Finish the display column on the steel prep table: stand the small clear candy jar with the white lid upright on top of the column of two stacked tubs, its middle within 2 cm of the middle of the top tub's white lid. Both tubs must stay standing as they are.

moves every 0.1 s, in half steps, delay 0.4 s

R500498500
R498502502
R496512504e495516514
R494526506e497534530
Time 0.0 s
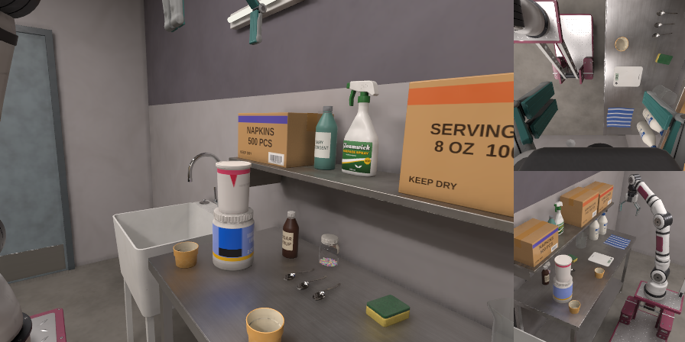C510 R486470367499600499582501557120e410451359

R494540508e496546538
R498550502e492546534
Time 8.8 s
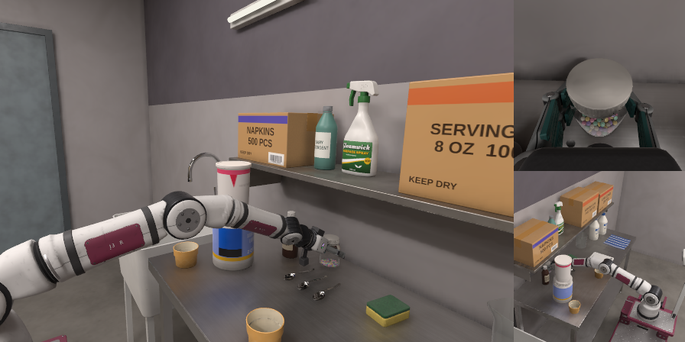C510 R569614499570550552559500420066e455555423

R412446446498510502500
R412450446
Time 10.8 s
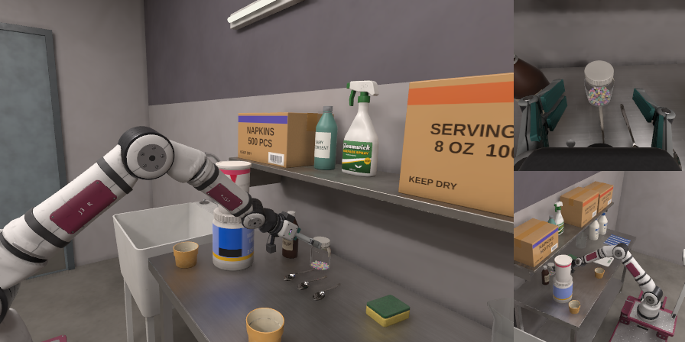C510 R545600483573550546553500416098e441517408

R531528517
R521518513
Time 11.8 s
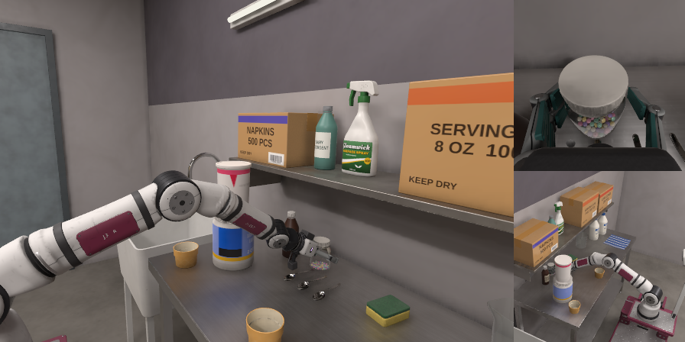C510 R561616493573550547555500416084e453543418

hold
hold
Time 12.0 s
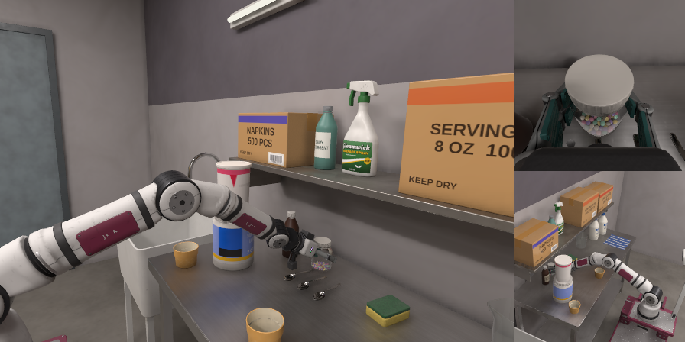C510 R561616493573550547555500416066e453543418

R494476496
R484456491
R467438481
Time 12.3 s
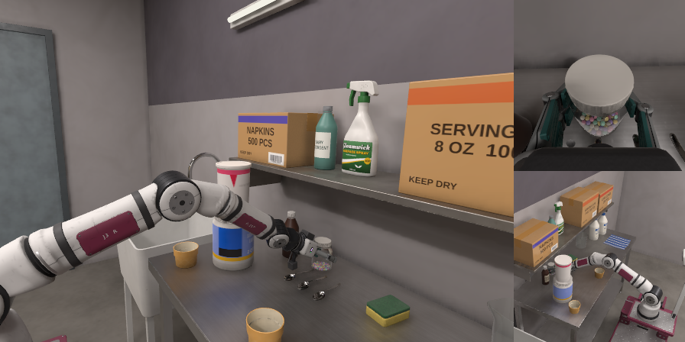C510 R561616493573550547555500416066e453543418

R449434472500502502500
R435432465
R426434461500504502500
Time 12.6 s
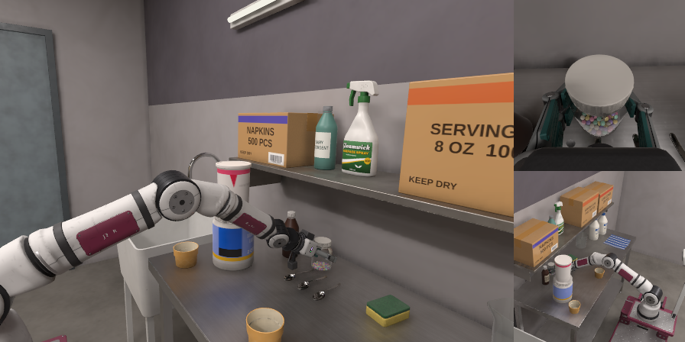C510 R560615493573550547555500416066e453542418

R422438456
R420440456e444420455
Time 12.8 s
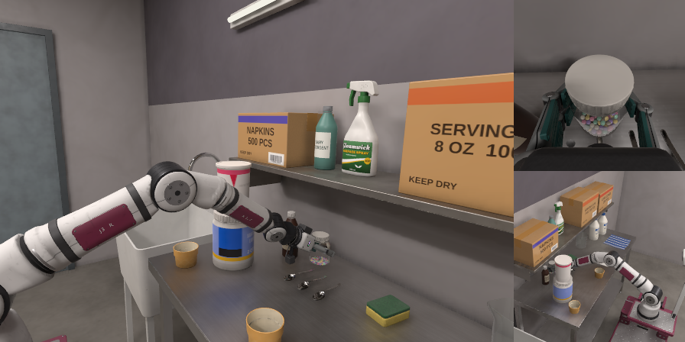C510 R557609491573550547555500416066e450535416

R420440456500500500500
R422436454
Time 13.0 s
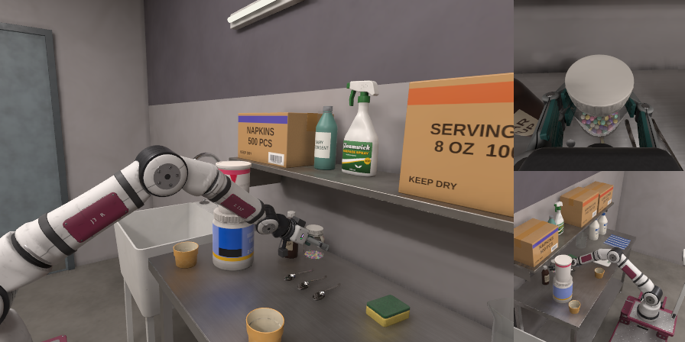C510 R551602488573550547554500416066e445525413

R426434457500498500500
R426428459500496502500
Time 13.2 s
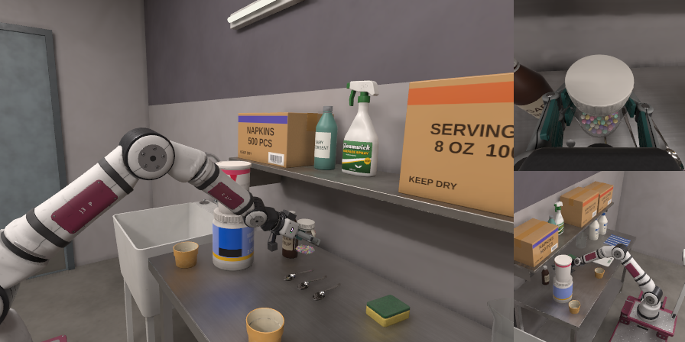C510 R540594482574550546553500415066e436512406

R434422461498494502500
R441414465500494500500
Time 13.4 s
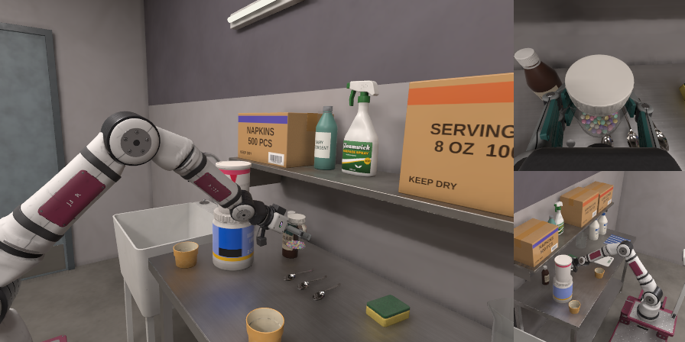C510 R533589478574550546553500415066e433508403

R451408470500494500500
R461400474500494500500
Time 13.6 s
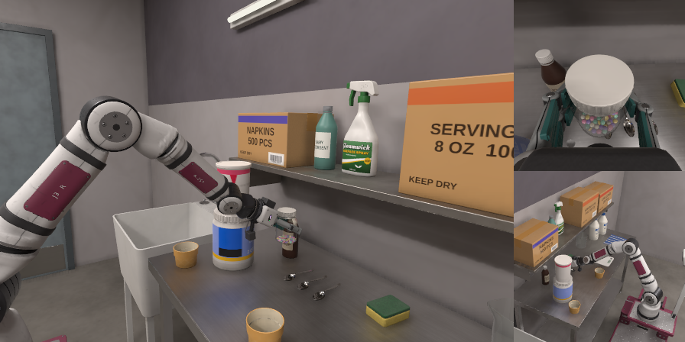C510 R525582474574549547553500415066e426500398

R469394483500492500500
R476392489500492500500
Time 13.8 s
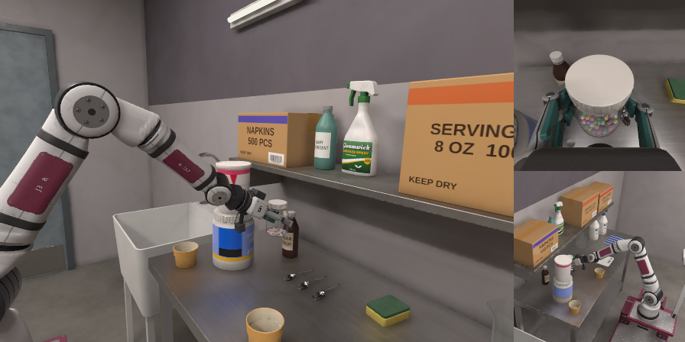C510 R517572469572550548556500417066e413492391

R484390497500492502500
R488390505500492500500
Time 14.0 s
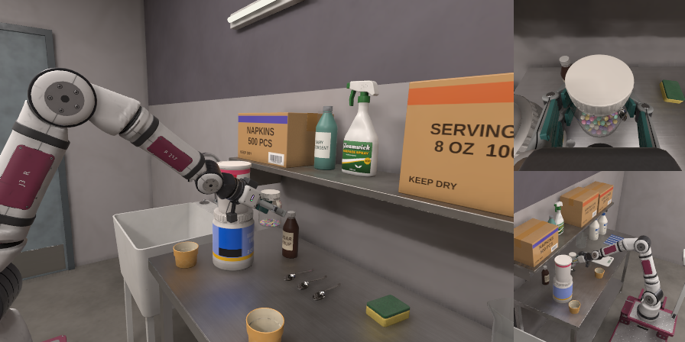C510 R513565467571550549557500418066e409490389

R487394515500490500500
R483396527500488500500
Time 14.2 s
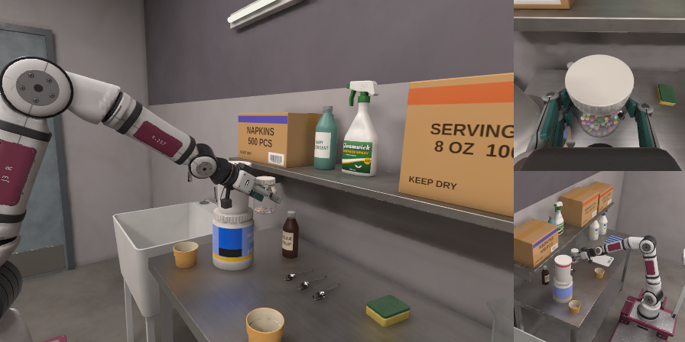C510 R509551465570550552560500420066e399485385

R476408543500488500500
R465422563502486498500
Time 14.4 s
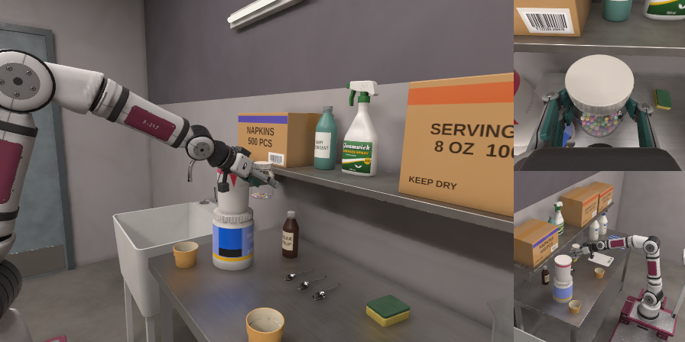C510 R507543465568550553562500421066e396485384

R455444576502484498500
R446466582500482500500
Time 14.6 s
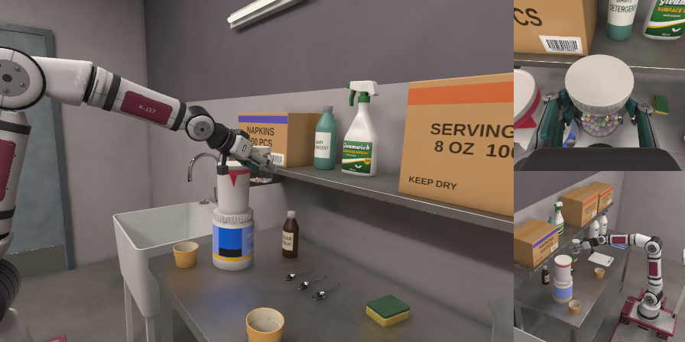C510 R506529467565550556565500424066e393484384

R442490582500482500500
R444508578502484500500
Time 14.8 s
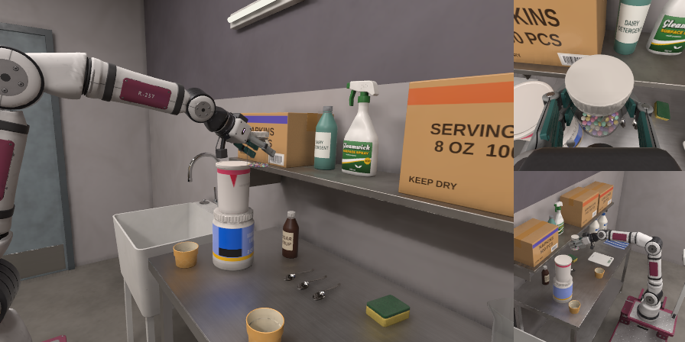C510 R504521471563551559568500427066e393484384

R451520564502488500500
R462528548500492500500
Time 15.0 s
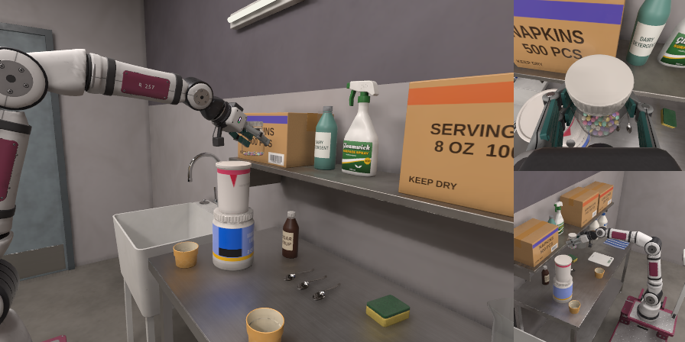C510 R499515479560550562572500431066e393484386

R477532531
R489528514
